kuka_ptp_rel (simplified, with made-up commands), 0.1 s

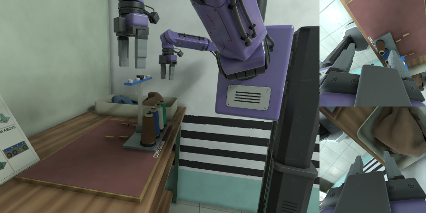R joints 120 69 71 111 -38 -117 14, 457 -309 237, 0 0 -100, 91 -41 0, 50. L joints 163 65 47 126 -15 -118 152, 356 255 325, 0 -1 -100, 87 -50 1, 80. Torso joints 736. Base. Camera 62 762 341, 37 -90 -23, -92 -38 3

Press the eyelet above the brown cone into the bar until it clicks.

R: PTP_REL {A1 0.04, A2 -0.01, A3 0.00, A4 0.06, A5 0.03, A6 -0.03, A7 0.08}
L: PTP_REL {A1 -0.06, A2 0.15, A3 0.11, A4 0.04, A5 0.04, A6 -0.17, A7 0.12}
